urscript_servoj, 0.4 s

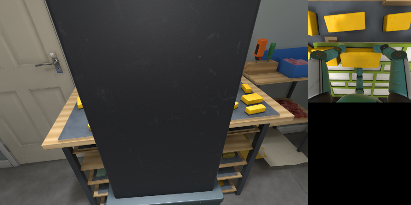R joints 9 16 90 40 -87 110, 518 3 964, 10 2 -100, -44 -89 -6, 79, tips 0 -48 152, 41 24 152, -42 24 152. Torso joints 836. Base. Camera -343 12 1404, 83 -1 -55, -5 -100 -5
servoj([0.1651, 0.2809, 1.5673, 0.6940, -1.5206, 1.9229])
rq_move(119)
set_thumb([0.000, -0.048, 0.152])
set_index([0.041, 0.024, 0.152])
set_middle([-0.042, 0.024, 0.152])
set_torso([0.836])
set_base([0.000, 0.000, 0.0000])

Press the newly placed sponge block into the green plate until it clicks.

servoj([0.1619, 0.3144, 1.5971, 0.6920, -1.5659, 1.9665])
rq_move(113)
set_thumb([0.000, -0.049, 0.153])
set_index([0.043, 0.025, 0.153])
set_base([0.000, 0.000, 0.0001])
